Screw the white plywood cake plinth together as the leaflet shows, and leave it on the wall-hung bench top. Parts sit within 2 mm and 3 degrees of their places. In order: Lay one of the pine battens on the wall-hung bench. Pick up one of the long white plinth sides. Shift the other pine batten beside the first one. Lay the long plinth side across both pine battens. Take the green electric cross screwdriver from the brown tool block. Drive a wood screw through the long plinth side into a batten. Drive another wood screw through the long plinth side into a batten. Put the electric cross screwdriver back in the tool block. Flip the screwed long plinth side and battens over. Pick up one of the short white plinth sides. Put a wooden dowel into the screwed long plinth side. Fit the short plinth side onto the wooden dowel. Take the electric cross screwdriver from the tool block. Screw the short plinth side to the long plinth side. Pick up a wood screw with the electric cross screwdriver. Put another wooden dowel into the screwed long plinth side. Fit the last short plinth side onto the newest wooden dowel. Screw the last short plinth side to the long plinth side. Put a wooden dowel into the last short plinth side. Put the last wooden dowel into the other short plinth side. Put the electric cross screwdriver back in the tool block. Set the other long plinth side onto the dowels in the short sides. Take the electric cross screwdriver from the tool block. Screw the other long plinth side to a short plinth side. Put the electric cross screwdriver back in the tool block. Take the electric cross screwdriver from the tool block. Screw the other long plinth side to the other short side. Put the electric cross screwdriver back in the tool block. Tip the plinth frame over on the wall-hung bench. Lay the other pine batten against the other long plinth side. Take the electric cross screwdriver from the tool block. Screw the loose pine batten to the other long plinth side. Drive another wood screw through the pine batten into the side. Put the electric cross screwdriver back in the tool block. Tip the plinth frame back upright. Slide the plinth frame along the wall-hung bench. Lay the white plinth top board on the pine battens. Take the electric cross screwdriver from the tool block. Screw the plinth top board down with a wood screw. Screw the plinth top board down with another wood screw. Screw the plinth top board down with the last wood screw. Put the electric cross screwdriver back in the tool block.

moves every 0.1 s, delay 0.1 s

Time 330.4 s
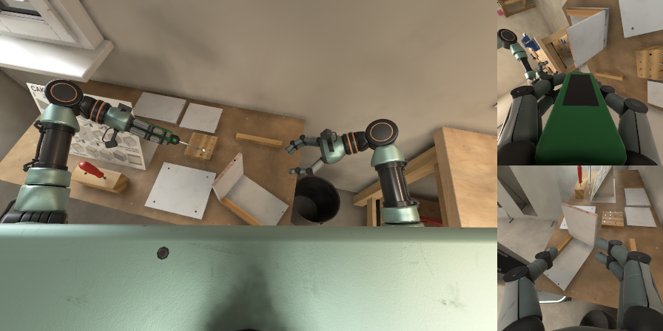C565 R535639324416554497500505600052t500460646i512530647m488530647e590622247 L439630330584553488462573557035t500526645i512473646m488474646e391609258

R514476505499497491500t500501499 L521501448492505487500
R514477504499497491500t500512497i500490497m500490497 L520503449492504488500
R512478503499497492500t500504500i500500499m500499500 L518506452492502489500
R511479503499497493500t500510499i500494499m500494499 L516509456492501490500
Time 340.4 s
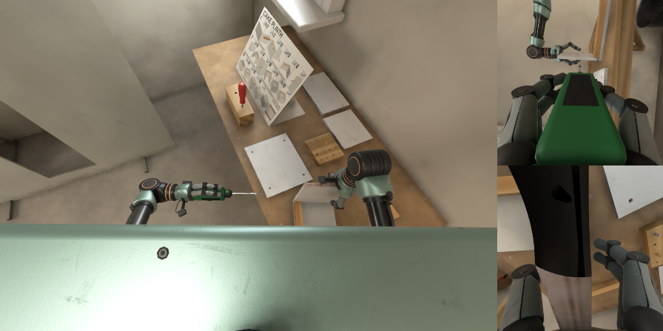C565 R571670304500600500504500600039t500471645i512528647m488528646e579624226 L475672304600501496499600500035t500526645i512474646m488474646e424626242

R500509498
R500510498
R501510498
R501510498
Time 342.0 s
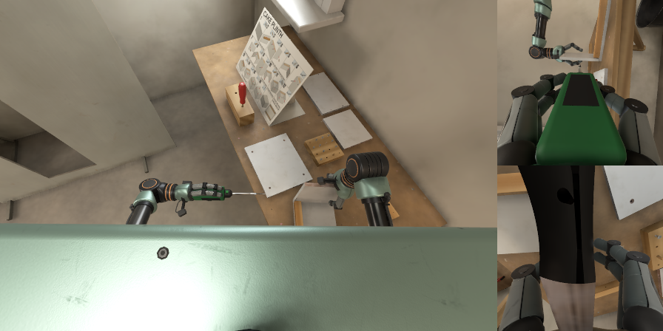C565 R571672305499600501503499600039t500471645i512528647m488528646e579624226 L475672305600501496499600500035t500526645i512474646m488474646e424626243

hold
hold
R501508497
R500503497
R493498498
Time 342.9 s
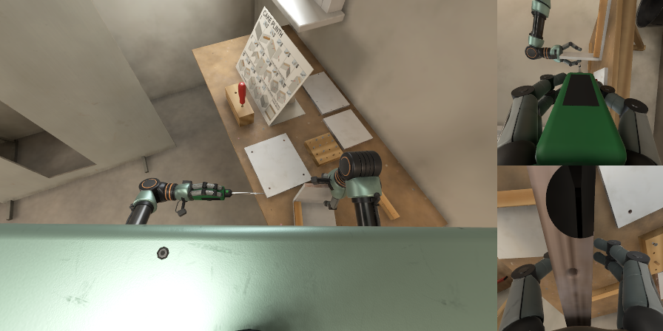C565 R565670303500600500504500600039t500471645i512528647m488528646e570626225 L475672304600501496499600500035t500526645i512474646m488474646e424626242

R487503500
R494505500
R499505499
R500504498
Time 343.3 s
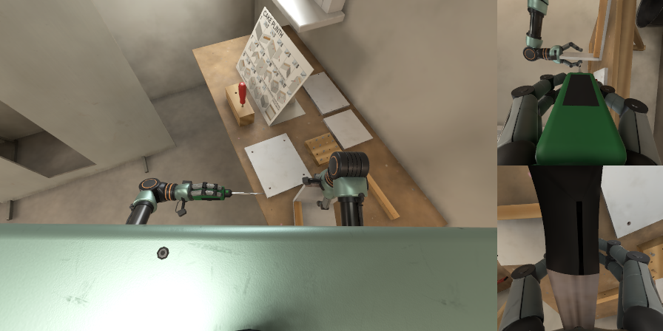C565 R560672304501600500503500600039t500471645i512528647m488528646e560627226 L475672304600501496499600500035t500526645i512474646m488474646e424626242

hold
hold
R501503499
hold
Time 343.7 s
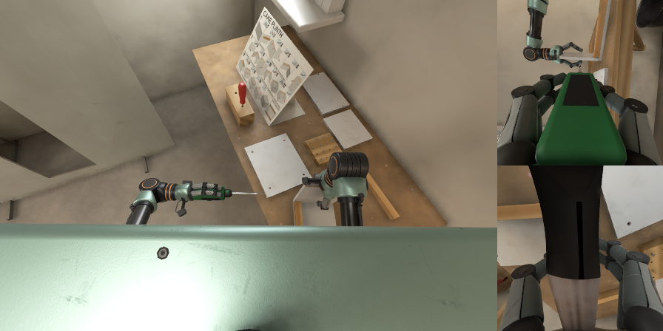C565 R560672304500600500503500600039t500471645i512528647m488528646e559627226 L475672304600501496499600500035t500526645i512474646m488474646e424626242

hold
Rt500502500i500498500m500499500
Rt500505500i500495500m500495500
hold
Rt500505500i500495500m500495500
Rt500505500i500495500m500495500
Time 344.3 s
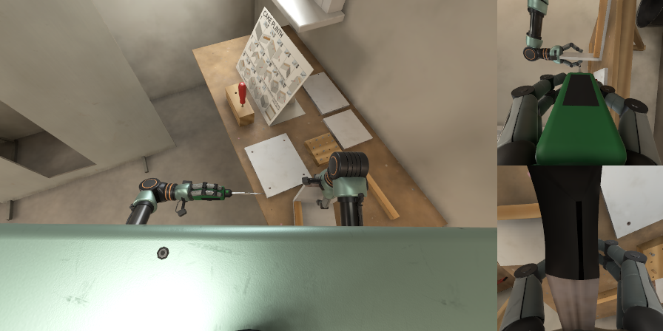C565 R560672304501600500503500600031t500476645i512524647m488524646e559627226 L475672305600501496499600500035t500526645i512474646m488474646e424626242

Rt500505500i500495500m500495500
Rt500505500i500495500m500495500
Rt500505500i500495500m500495500
Rt500505500i500495500m500495500
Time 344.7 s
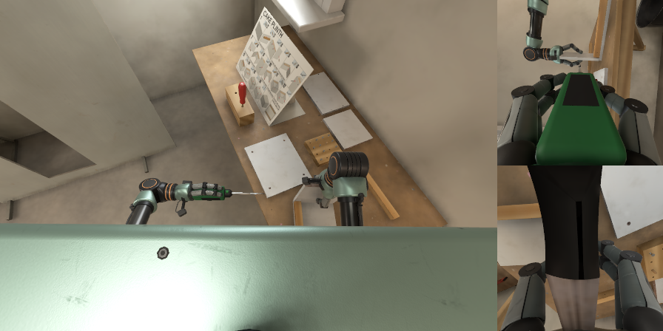C565 R560672304500600500503500600020t500482645i512518647m488519646e559627226 L475672305600501496499600500035t500526645i512474646m488474646e424626242

Rt500505500i500495500m500495500
Rt500505500i500495500m500495500
Rt500505500i500495500m500495500
Rt500499500i500498500m500495500
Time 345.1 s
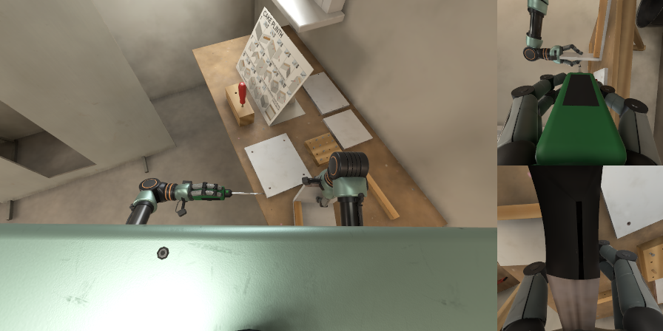C565 R560672304500600500503500600010t500486646i512513647m488513647e559627226 L475672305600501496499600500035t500526645i512474646m488474646e424626242

Rt500503498i500497499m500498499
Rt500517491i500487494m500488494
Rt500530483i500478489m500479489
Rt500534478i500473485m500474486
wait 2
Rt500532479
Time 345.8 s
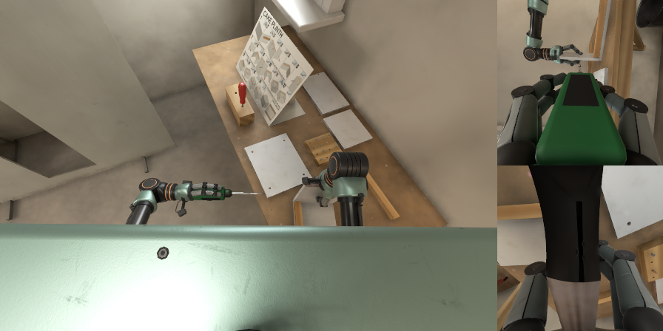C565 R560672304501600500503500600006t500489645i512511646m488511646e559627226 L475672305600501496499600500035t500526645i512474646m488474646e424626242

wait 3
R502501498500500502500
R504500498500499504500
R507498499501499506500
R509496499501500509500
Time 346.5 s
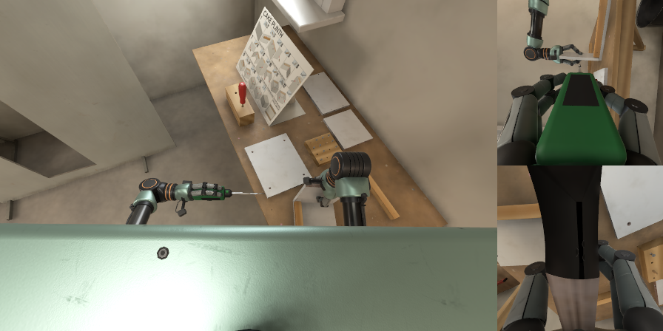C565 R561672304498600500502500600006t500489645i512512646m488511646e563627225 L475672304600501496499600500035t500526645i512474646m488474646e424626242

R512494498500500512500
R514494498500500514500
R517493498500500516500
R517493498500500517500
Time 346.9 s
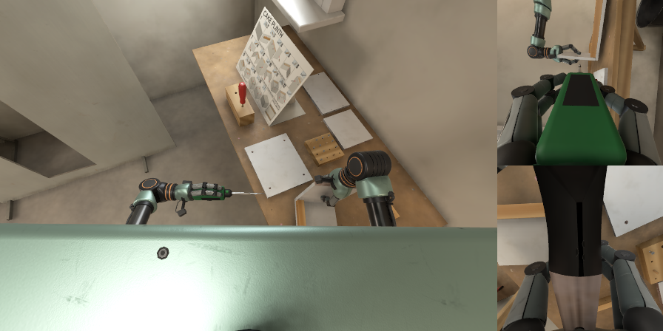C565 R565669304485599501502500600006t500489645i512512646m488511646e583623225 L475672304600501496499600500035t500526645i512474646m488474646e424626242

R513494498500500517500
R507495498500500517500
R499496498500500518500
R494496499500500519500
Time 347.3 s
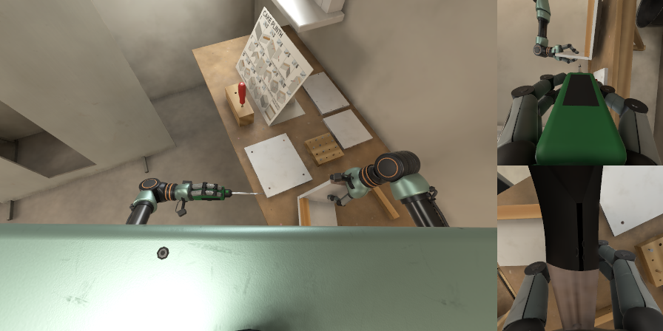C565 R569667303462592500502500600006t500489645i512511646m488511646e610608226 L474672304600501496499600500035t500526645i512474646m488474646e423626242

R492497499501501519500
R492499499501501519500
R493501499501501518500
R493502499501501518500
